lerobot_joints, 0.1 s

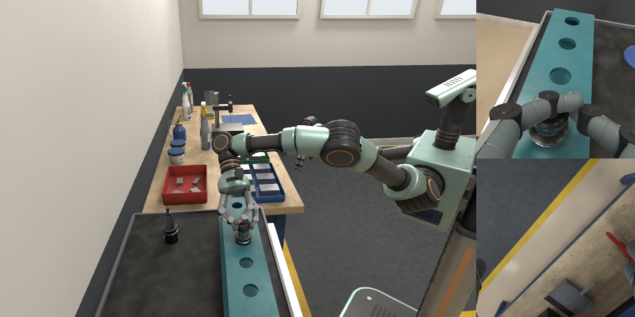R joints 58 0 58 0 -115 -90, 655 -240 842, 0 0 -100, 0 100 0, 126, tips 0 -75 146, 12 74 147, -12 74 147. L joints -39 141 61 -74 107 35, 391 660 1105, -64 49 -59, 59 81 3, 6, tips 0 17 144, 12 15 134, -12 -28 146. Torso joints 567. Camera 14 1131 1594, 57 -69 -44, -77 -64 0
{"right_j1.pos": 57.6, "right_j2.pos": 0.0, "right_j3.pos": 57.5, "right_j4.pos": -0.1, "right_j5.pos": -115.1, "right_j6.pos": -90.0, "right_grip.pos": 100, "right_thumb_x.pos": 0.0, "right_thumb_y.pos": -74.9, "right_thumb_z.pos": 145.6, "right_index_x.pos": 11.5, "right_index_y.pos": 73.6, "right_index_z.pos": 146.7, "right_middle_x.pos": -11.5, "right_middle_y.pos": 73.6, "right_middle_z.pos": 146.7, "left_j1.pos": -38.5, "left_j2.pos": 141.5, "left_j3.pos": 60.6, "left_j4.pos": -74.0, "left_j5.pos": 107.3, "left_j6.pos": 35.2, "left_grip.pos": 5, "left_thumb_x.pos": 0.0, "left_thumb_y.pos": 16.6, "left_thumb_z.pos": 144.4, "left_index_x.pos": 11.5, "left_index_y.pos": 14.8, "left_index_z.pos": 134.2, "left_middle_x.pos": -11.5, "left_middle_y.pos": -27.6, "left_middle_z.pos": 146.2, "t1.pos": 567.1}

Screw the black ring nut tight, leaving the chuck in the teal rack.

{"right_j1.pos": 58.2, "right_j2.pos": -0.3, "right_j3.pos": 56.5, "right_j4.pos": -0.4, "right_j5.pos": -114.9, "right_j6.pos": -89.9, "right_grip.pos": 100, "right_thumb_x.pos": 0.0, "right_thumb_y.pos": -74.9, "right_thumb_z.pos": 145.6, "right_index_x.pos": 11.5, "right_index_y.pos": 73.6, "right_index_z.pos": 146.8, "right_middle_x.pos": -11.5, "right_middle_y.pos": 73.6, "right_middle_z.pos": 146.8, "left_j1.pos": -36.2, "left_j2.pos": 139.7, "left_j3.pos": 67.9, "left_j4.pos": -76.0, "left_j5.pos": 103.6, "left_j6.pos": 36.2, "left_grip.pos": 0, "left_thumb_x.pos": 0.0, "left_thumb_y.pos": -12.7, "left_thumb_z.pos": 129.0, "left_index_x.pos": 11.5, "left_index_y.pos": 12.5, "left_index_z.pos": 136.8, "left_middle_x.pos": -11.5, "left_middle_y.pos": 0.2, "left_middle_z.pos": 137.5, "t1.pos": 565.2}
